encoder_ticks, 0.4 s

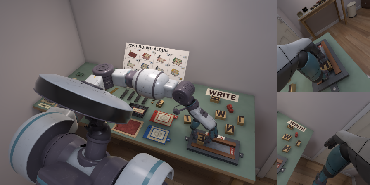R joints 81 87 -8 109 -93 90 -161, 605 -558 301, 0 0 -100, 100 0 0, 119, tips 21 -14 152, 30 130 154, 6 130 155. L joints 122 16 -85 109 87 -57 7, 554 -250 41, -7 -1 -100, -5 100 -1, 27, tips 23 -35 153, 30 -82 154, 6 -82 154. Torso joints 274. Camera -74 -317 817, 65 42 -64, 50 -86 -6
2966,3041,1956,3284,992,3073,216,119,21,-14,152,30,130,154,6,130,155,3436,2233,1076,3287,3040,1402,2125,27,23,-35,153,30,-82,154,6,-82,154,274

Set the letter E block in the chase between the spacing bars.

2966,3040,1956,3284,991,3073,216,119,21,-14,152,30,130,154,6,130,155,3439,2233,1071,3294,3021,1405,2133,12,22,-51,149,29,-72,152,6,-76,152,274
